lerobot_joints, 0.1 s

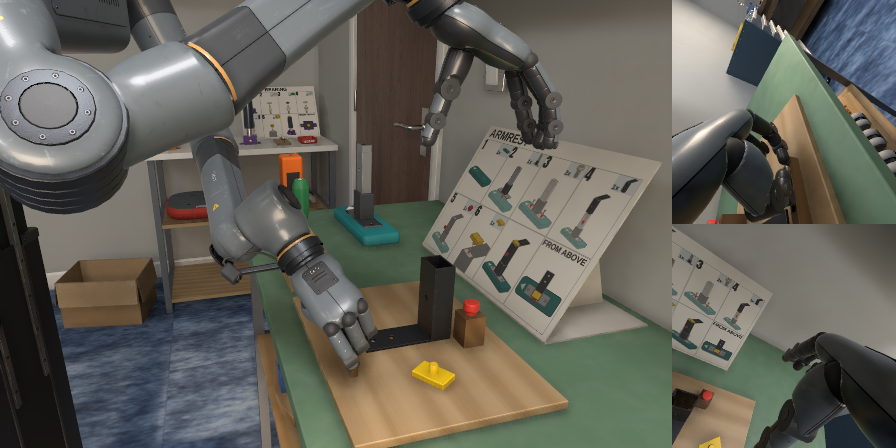R joints 24 25 -26 113 13 -91 39, 588 -147 323, 0 0 -100, 100 0 0, 96, tips 17 -13 122, 29 106 124, 6 107 125, -18 107 121. L joints 23 12 -77 74 -19 -34 29, 447 -132 31, 40 9 -91, -40 91 -8, 0, tips 17 -35 108, 25 -55 110, 6 -45 64, -14 -42 57. Torso joints 858. Camera 405 -678 400, 4 95 -32, 100 -4 -1
{"right_j1.pos": 24.4, "right_j2.pos": 25.2, "right_j3.pos": -25.9, "right_j4.pos": 113.0, "right_j5.pos": 13.1, "right_j6.pos": -90.8, "right_j7.pos": 38.6, "right_grip.pos": 100, "right_thumb_x.pos": 16.8, "right_thumb_y.pos": -12.7, "right_thumb_z.pos": 121.9, "right_index_x.pos": 29.1, "right_index_y.pos": 105.9, "right_index_z.pos": 123.5, "right_middle_x.pos": 5.6, "right_middle_y.pos": 107.0, "right_middle_z.pos": 124.6, "right_ring_x.pos": -18.0, "right_ring_y.pos": 106.8, "right_ring_z.pos": 121.1, "left_j1.pos": 22.6, "left_j2.pos": 11.6, "left_j3.pos": -77.0, "left_j4.pos": 73.8, "left_j5.pos": -18.6, "left_j6.pos": -34.2, "left_j7.pos": 29.4, "left_grip.pos": 0, "left_thumb_x.pos": 16.7, "left_thumb_y.pos": -34.6, "left_thumb_z.pos": 107.7, "left_index_x.pos": 24.6, "left_index_y.pos": -54.7, "left_index_z.pos": 109.5, "left_middle_x.pos": 5.6, "left_middle_y.pos": -44.9, "left_middle_z.pos": 63.7, "left_ring_x.pos": -13.5, "left_ring_y.pos": -42.3, "left_ring_z.pos": 56.7, "t1.pos": 857.8}

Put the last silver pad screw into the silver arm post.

{"right_j1.pos": 24.4, "right_j2.pos": 25.1, "right_j3.pos": -26.0, "right_j4.pos": 113.1, "right_j5.pos": 13.0, "right_j6.pos": -90.9, "right_j7.pos": 38.6, "right_grip.pos": 100, "right_thumb_x.pos": 16.8, "right_thumb_y.pos": -12.7, "right_thumb_z.pos": 121.9, "right_index_x.pos": 29.1, "right_index_y.pos": 105.9, "right_index_z.pos": 123.5, "right_middle_x.pos": 5.6, "right_middle_y.pos": 107.0, "right_middle_z.pos": 124.6, "right_ring_x.pos": -18.0, "right_ring_y.pos": 106.8, "right_ring_z.pos": 121.1, "left_j1.pos": 22.8, "left_j2.pos": 12.5, "left_j3.pos": -77.0, "left_j4.pos": 75.8, "left_j5.pos": -17.8, "left_j6.pos": -35.3, "left_j7.pos": 28.7, "left_grip.pos": 0, "left_thumb_x.pos": 18.0, "left_thumb_y.pos": -40.7, "left_thumb_z.pos": 104.6, "left_index_x.pos": 23.6, "left_index_y.pos": -47.1, "left_index_z.pos": 104.5, "left_middle_x.pos": 5.6, "left_middle_y.pos": -44.9, "left_middle_z.pos": 63.6, "left_ring_x.pos": -13.3, "left_ring_y.pos": -41.5, "left_ring_z.pos": 57.2, "t1.pos": 857.9}
